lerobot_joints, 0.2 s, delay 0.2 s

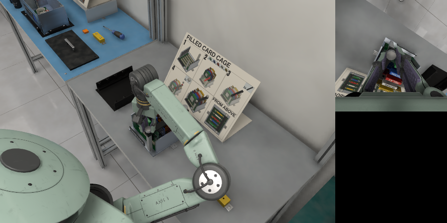R joints 57 110 -62 115 -59 104 -118, 596 47 160, 0 0 -100, -10 99 0, 23. Torso joints 592. Base. Camera 75 -324 989, 57 32 -76, 48 -88 0
{"j1.pos": 56.5, "j2.pos": 110.1, "j3.pos": -62.4, "j4.pos": 115.1, "j5.pos": -59.5, "j6.pos": 104.2, "j7.pos": -118.5, "grip.pos": 19, "t1.pos": 592.2, "forward.pos": 0.0, "left.pos": 0.0, "turn_left.pos": 0.0}

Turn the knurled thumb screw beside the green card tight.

{"j1.pos": 59.1, "j2.pos": 115.2, "j3.pos": -65.1, "j4.pos": 115.1, "j5.pos": -56.5, "j6.pos": 99.5, "j7.pos": -68.8, "grip.pos": 0, "t1.pos": 591.9, "forward.pos": 0.1, "left.pos": -0.1, "turn_left.pos": 0.0}
